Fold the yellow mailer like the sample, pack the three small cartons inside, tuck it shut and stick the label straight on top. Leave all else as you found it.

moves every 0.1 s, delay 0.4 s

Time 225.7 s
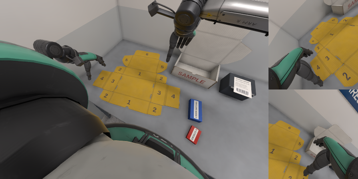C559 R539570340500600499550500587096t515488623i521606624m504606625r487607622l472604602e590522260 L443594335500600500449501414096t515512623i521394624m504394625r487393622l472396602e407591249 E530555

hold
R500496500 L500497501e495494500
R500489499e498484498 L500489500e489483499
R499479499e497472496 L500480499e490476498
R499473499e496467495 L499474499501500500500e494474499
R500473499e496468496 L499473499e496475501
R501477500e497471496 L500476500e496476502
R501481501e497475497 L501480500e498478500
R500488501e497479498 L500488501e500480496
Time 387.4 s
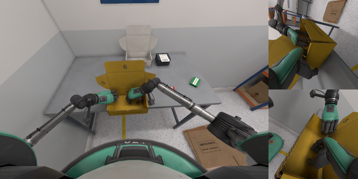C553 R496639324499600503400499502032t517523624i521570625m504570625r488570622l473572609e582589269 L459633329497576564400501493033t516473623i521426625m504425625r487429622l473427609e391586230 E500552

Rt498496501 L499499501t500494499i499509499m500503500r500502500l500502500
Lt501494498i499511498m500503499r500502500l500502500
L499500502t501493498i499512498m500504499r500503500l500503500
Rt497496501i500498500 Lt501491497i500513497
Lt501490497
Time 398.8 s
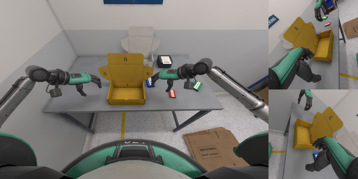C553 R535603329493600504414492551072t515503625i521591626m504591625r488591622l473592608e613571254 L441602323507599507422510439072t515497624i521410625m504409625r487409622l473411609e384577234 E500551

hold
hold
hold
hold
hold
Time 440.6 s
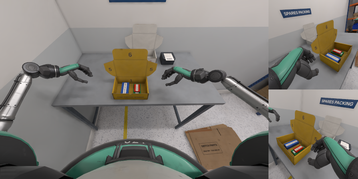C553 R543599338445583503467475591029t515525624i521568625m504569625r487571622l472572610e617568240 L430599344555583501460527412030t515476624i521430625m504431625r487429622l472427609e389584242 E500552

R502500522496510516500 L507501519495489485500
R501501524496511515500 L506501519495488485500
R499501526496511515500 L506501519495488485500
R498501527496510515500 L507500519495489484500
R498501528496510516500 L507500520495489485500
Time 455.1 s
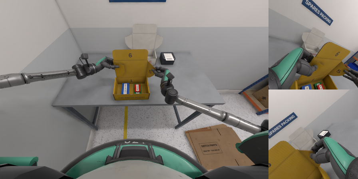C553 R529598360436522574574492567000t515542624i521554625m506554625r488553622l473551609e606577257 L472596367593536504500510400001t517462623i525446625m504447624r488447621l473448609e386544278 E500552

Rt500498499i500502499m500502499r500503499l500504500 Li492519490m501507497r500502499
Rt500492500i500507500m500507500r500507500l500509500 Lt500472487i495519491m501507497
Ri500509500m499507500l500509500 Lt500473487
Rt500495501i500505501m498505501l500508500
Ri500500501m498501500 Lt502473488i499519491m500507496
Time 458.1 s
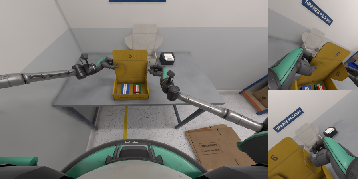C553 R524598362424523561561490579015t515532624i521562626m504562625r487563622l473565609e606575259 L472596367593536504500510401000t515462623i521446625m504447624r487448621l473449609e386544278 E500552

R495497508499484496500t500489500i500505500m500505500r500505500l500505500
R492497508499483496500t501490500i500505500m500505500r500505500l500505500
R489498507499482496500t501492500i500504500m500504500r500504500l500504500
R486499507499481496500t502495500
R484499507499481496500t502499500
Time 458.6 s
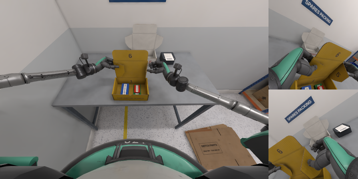C553 R523597365411529535534489594037t514519624i521570626m504570625r487571622l473573609e609569261 L472596367593536503500510401000t515462623i521447625m505447623r487448621l472449609e386544278 E500552

R486500505500485496500t501508501i500493500m500494500r500493500l500493500 Lm499511494l501501499
R490500502t501514501i500487500m500488500r500487500l500487500
R494500500t501501501i500487500m500488500r500487500l500487500
R496500499500500500500t500497500i500488500m500488500r500488499l500489500
R496500499t501507499i500498499m500501499r500497499l500497500
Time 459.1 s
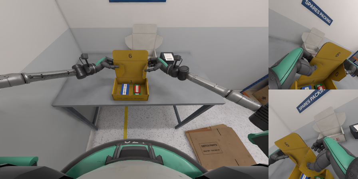C553 R516597368407536505501489599049t514511624i521574626m504575625r487575622l473577609e605567270 L472596367593536503500510401000t515462623i521446625m505447623r487448621l472449609e386544278 E500552

R496500500t501511498
R495500500t501515498i500498498m500501499r500498500l500498500
R495500500t501509499i500495498 Lt503466482i498524487
R496499499i500493499 Lt501473488i498520490m503509495r501504498
Rt501506499i500493498 Lt501475489i498519491m503508495
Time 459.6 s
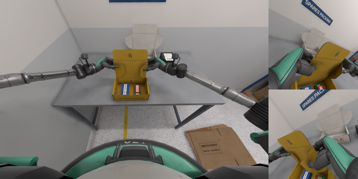C553 R514597368407537501497489599029t514518624i521561626m504562625r487559621l473561609e603567273 L472596367593536503500510401000t515462623i521446626m501448623r487449621l473450608e386544278 E500552

Rt501507499i500493498m500498500r500499500l500499500 Lt501471486i499521490m503509495
Rt501509499i499493498r500499500l500498500 Lt500474488i497518491m502508495
Rt501510498i499493498m500497499r500498500 Lm502507496
Rt501510498i499492498m500497499r500498500l500498500 Lt501470485i498521489m501509495
R500500500t501510498i500492498m500496500r500497500l500498500 Lt500471487i495519491m501507496
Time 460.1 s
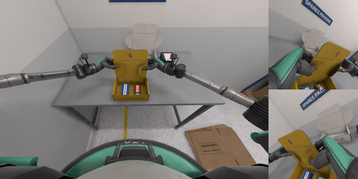C553 R512597368407537501497489599019t515526624i521558624m504561624r487557621l473559609e602567273 L472596367593536503500510401001t515463624i522447625m503448623r487449621l473450608e386544278 E500552

Rt501510498i500492498m500497500l500498500 Lt500472487i496518491
Rt501510498i500490497m500497500r500498500l500498500 Lt502470485m501508495
Rt501511497i500490496m500497499r500498500l500497500 Lt503466482i500521489m500509495r501505498
Rt501512496i499489496m500496499r500497500l500497500 Lt504462479i500523487m500510494r501506497l501501500
Rt500513496i499488496m500496499l500497500 Lt504463480
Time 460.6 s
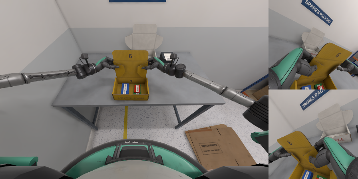C553 R512597368407537501497489599008t515532623i521554624m504556624r487554621l473556609e602567273 L472596367593536503500510401001t514463624i520447625m504448623r487449621l472450609e386544278 E500552

Rt501515495i499486495m500496499r500498500 Lm501511494
Rt501517494i499485494m500496499r500498500l500498500 Li499523488
Rt501520493i498484493m500495498r500497500l500498500
Rt501521492l500498500
Rt501523492i498483493m501495498r501496498
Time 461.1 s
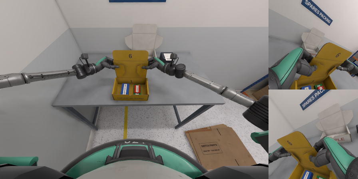C553 R512597368407537501497489599003t515534623i521552625m504552623r487551622l472552609e602567273 L472596367593536503500510401000t514463624i520447625m503448623r487449621l472450609e386544278 E500552

Rt501524491i498482492r501495498
R499500496504500500500t501525490i498481491m500494497 L500501496504499500500
R498501489510500500500t501527489 L500502489510499500500
R498502483515500500500t501528488m500494497r501495498 L500503483515500500500
R498503481517500500500t501529488i498480490m501494497 L500504481517500500500m503511493l500501500
R498504482518500500500t502530487m501493497 L500505482518500500500
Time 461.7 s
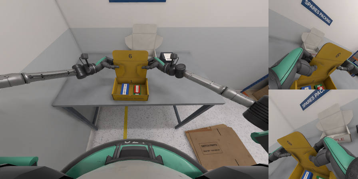C553 R512597368407537502497489599002t516534624i521551625m505550624r487548622l472549609e602568273 L472596367593536504500511401000t514463624i521447625m502448623r487449621l472450609e386545278 E500552

R498506483518500500500t502530486i498479489m501493496r502495497 L500506483518500499500
R498507483518500499500t502531486i499478489 L500508483517499499500m504512493r502506497l500499500
R498508483517500499500t502532485m501492495 L500509483517499499500
R499508487514500500500t500517494i499488495m500496498r500497499 L500508487514499500500e502510496
R499506493t499500500i499500500m499500500r499500500 L500505494
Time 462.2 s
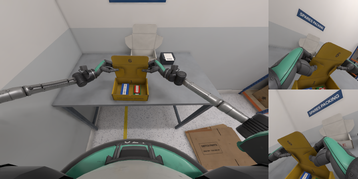C553 R512597361407536511497465594001t515534624i520551625m504550624r487548622l472549609e599581262 L472596360593533512500535406000t514463623i521447625m501448623r487449621l472450609e383554271 E500552

R499503499t500499500i500501500m500501500r500501500l500501500 L500503499502500500500
Rt500499500i500501500m500502500r500502500l500502500
Rt500498500i500502500m500502500r500502500l500503500
Rt500498500m500503500r500503500l500504500
Rt500497499i500503499m500503500r500503500l500504500 Lt503464481i498524487l501500500
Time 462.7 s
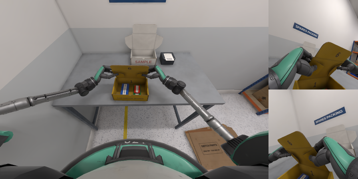C553 R512599355407533519497443582003t515533624i520552626m504550624r487548622l472549609e590594250 L472599354594528521502557418000t515463623i521447625m502448623r488449621l472449609e383560267 E500552

Ri500503499
hold
hold
R506500499t500495500i501509500m500510500r501508499l500509500
R517501498t500489500i501514500m500516501r500520500l500519500
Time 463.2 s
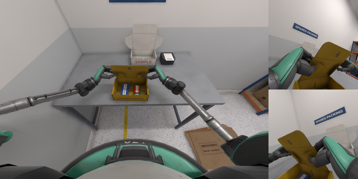C553 R512600354407533519497443582012t516529624i520556626m504554624r487552622l473554609e590594250 L472599354594527521502557418000t515462623i521447625m502448623r488449621l472449609e383560267 E500552

R526502497t500483500i501518500m500519501r500523500l500521500
R528502496t500482500i500515501m500516501r501515500l499515501
R528502496t500493500i500509500r501510499l500511500
R529502496t500502500 Lt502464481i498525486m503513492l500501500
R523500497498500496500t500502501i500504500m500505500r500507500l501506499
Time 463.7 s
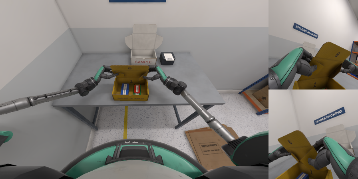C553 R514600354407533519497443582029t515521624i520565625m504564624r487562622l472564609e591594249 L472599354594527521502557418000t515463623i521447625m502448623r488449621l473449609e383560267 E500552

R514497498495499490500t500494501i500509500m500510500r500511500l500510499 Lm502512493r500505497
R507494500492498485500t500488500i500514500m500514500r500514500l500513497 Li499524487m498508496
R505494500490498483500i500512500m500511500r500512500
R505493500490499483500
R505493500491499483500r500502500 Lt502465481m500511494l501500500
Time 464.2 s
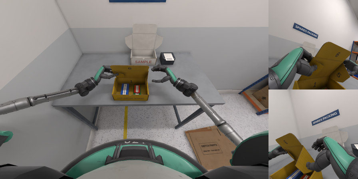C553 R528601352408535519496444583056t515510624i521581625m504581625r488581621l472584609e596591244 L472599354594527521502557418000t515463623i521447625m507448623r488449621l472450609e383560267 E500552

R505493500491499483500t500499500
R506494500491499483500 Lm502512493
R506494500490499484500 Lm503513492
R504494500490499484500
R503493499491500483500 Lm499509495l500500499
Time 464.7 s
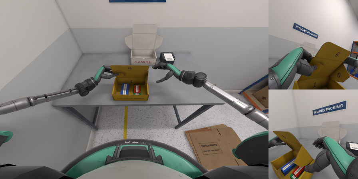C553 R532599351421561509480461590082t515498624i521596625m504595626r488596622l472596606e613569252 L472598354594527521502557418000t514462623i520447625m503447623r487449620l472450609e383560267 E500552

R502492498491501482500 Li499524487m498508496
R500489495492503482500
R497484492494505483500 Lm500510494
R492479488497509484500
R488475483501512486500
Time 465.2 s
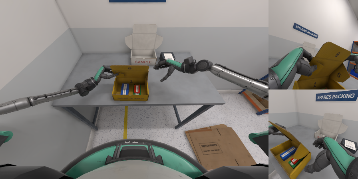C553 R535597350442582496470483594083t515498624i521596625m504595625r488596622l472596606e617554259 L472599354594527521502557418000t515462623i520447625m507447623r487449620l473449609e383560267 E500552

R483472480504514488500
R481471479505515489500
R473473480505514489500e484498528
R463477483505512488500e472500542
R452484487505508488500
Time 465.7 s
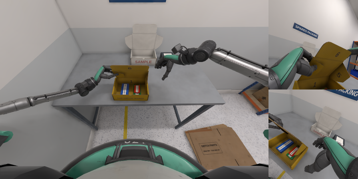C553 R534589345467594495480499598083t515498624i521596625m504595625r488596622l472596606e616549264 L472599354594527521502557418000t515462623i521447625m506447623r487449620l473449608e383560267 E500552

R445491491504504489500
R443498494502502490500
R443500496502501491500
R443502496503500494500e440497532 Lt503465482i498525487r501506497
R443504496504500497500e443497524
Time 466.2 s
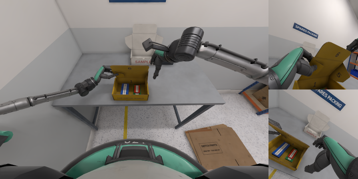C553 R519576336487599510501490600083t515498624i521596625m504595625r488596622l472596606e605549280 L472599354594528521502557418000t515462623i521447625m506447623r487449620l473449608e383560267 E500552

R445506497504500499500e446498517
R445507497504500500500
R457505498504499500500
R478503498
R495500500
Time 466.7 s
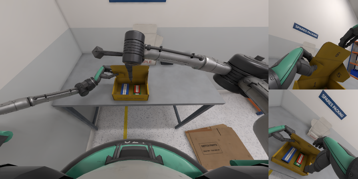C553 R491576334501599515502485599083t515498624i521596625m504595625r488596622l472596606e574549300 L472598354594527521502557418000t515462623i521446625m506447623r487449620l473449608e383560267 E500552

hold
hold
hold
hold
hold
